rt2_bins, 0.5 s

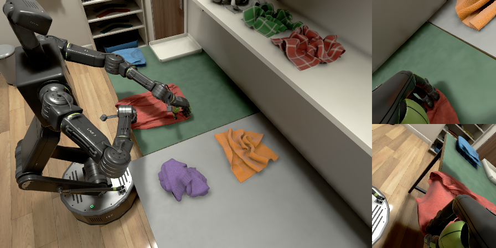R 281 -129 821, 0 0 -100, 18 98 0, 0, tips 15 37 125, 21 53 126, 4 52 126, -12 47 122, -27 49 109. L 569 -187 816, 2 0 -100, -99 11 -2, 42, tips 15 -9 124, 21 -69 125, 4 -63 126, -13 -58 122, -28 -60 109. Base. Camera 201 -1016 1803, 28 59 -76, 91 -42 0

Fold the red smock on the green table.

0 128 128 128 128 128 128 254 130 147 120 127 117 124 128 122 125 128 128 128 128 128 128 128 128 128 128 128 128 255 130 101 123 127 141 125 128 134 126 128 127 128 128 127 128 128 128 128
